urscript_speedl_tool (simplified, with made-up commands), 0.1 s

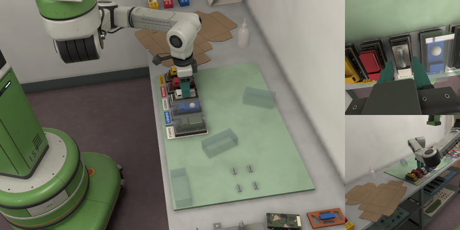R -23 860 978, 0 100 1, 13 1 -99, 40. Base. Camera 935, -6 71 70, 100 8 0

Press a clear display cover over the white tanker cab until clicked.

speedl(in_tool([0.007, 0.038, -0.113, 0.00, 0.00, -0.10]), a=5)
rq_move(147)
set_base([0.000, 0.000, 0.00])
